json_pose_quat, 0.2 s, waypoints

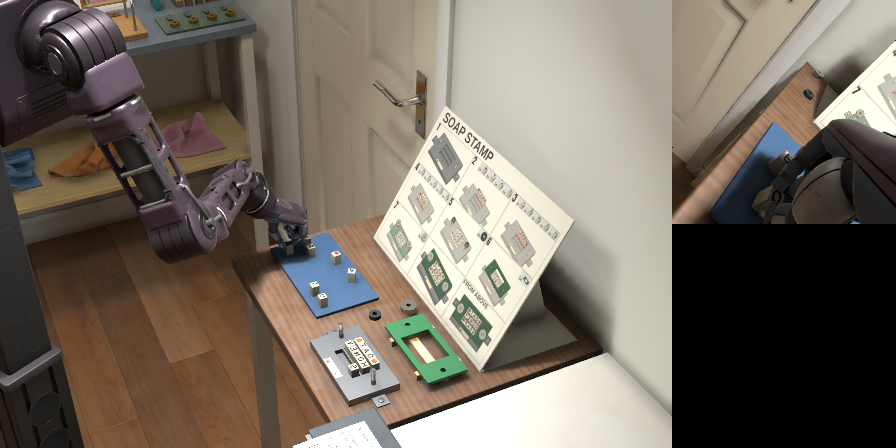R 430 -186 34, 2 -1 -100, 91 -42 2, 3, tips 13 27 104, 14 49 105, 6 36 61, -8 34 54, -18 33 49. Base. Camera -658 -1270 1140, 61 54 -57, 65 -76 -3
{"arm": {"position": [0.430, -0.186, 0.034], "rotation": [0.010, 0.841, 0.541, 0.003], "gripper": 0.003, "thumb": [0.013, 0.027, 0.104], "index": [0.014, 0.049, 0.105], "middle": [0.006, 0.036, 0.061], "ring": [-0.008, 0.034, 0.054], "little": [-0.018, 0.033, 0.049]}, "base": [0.000, 0.000, 0.000]}

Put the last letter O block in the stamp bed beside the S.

{"arm": {"position": [0.429, -0.187, 0.044], "gripper": 0.000, "thumb": [0.014, 0.039, 0.100], "index": [0.015, 0.037, 0.101], "middle": [0.006, 0.036, 0.058], "ring": [-0.008, 0.034, 0.051], "little": [-0.017, 0.033, 0.048]}}
